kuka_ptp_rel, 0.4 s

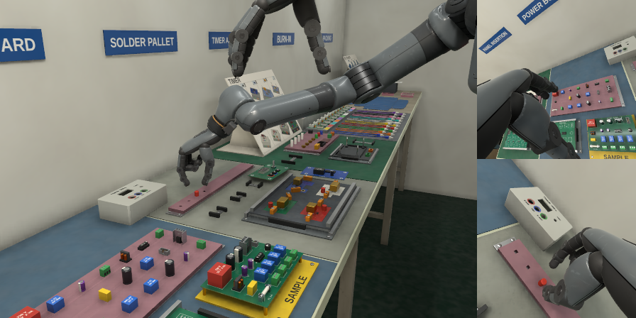R joints 39 36 -45 73 26 -55 48, 712 -236 55, 1 0 -100, 99 -11 0, 16, tips 17 24 123, 25 68 125, 6 44 75, -13 40 66. L joints 55 64 -37 132 57 -96 68, 534 139 363, 0 0 -100, -100 0 0, 96, tips 17 13 122, 29 -106 123, 6 -107 125, -18 -107 121. Torso joints 708. Base. Camera 582 706 401, 2 -96 -30, -100 -2 -1

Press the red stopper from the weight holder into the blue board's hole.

R: PTP_REL {A1 -0.42, A2 -1.69, A3 -0.77, A4 -3.32, A5 -1.23, A6 2.76, A7 0.23}
R: GRIP(4.0)
R: SET_thumb({thumb_x -1.0, thumb_y 4.9, thumb_z 0.0})
R: SET_index({index_x -1.7, index_y -7.9, index_z 0.1})
L: PTP_REL {A1 -0.02, A2 0.02, A3 0.02, A4 0.08, A5 0.00, A6 -0.02, A7 0.04}
